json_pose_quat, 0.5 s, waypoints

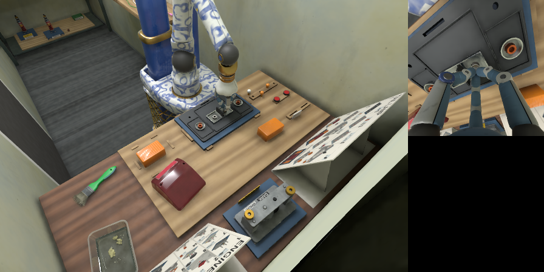R 347 5 840, 0 0 -100, 87 50 0, 3, tips 0 -9 146, 9 4 146, -9 5 147. Base. Camera 878 -521 1574, -49 37 -79, 63 78 -2
{"arm": {"position": [0.347, 0.005, 0.840], "rotation": [0.000, 0.502, 0.865, 0.001], "gripper": 0.003, "thumb": [0.000, -0.009, 0.146], "index": [0.009, 0.004, 0.146], "middle": [-0.009, 0.005, 0.147]}, "base": [0.000, 0.000, 0.000]}

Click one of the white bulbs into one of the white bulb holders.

{"arm": {"position": [0.347, 0.005, 0.828], "rotation": [-0.001, 0.502, 0.865, 0.000], "gripper": 0.000, "thumb": [0.000, -0.006, 0.145], "index": [0.004, 0.002, 0.144], "middle": [-0.003, 0.002, 0.144]}}
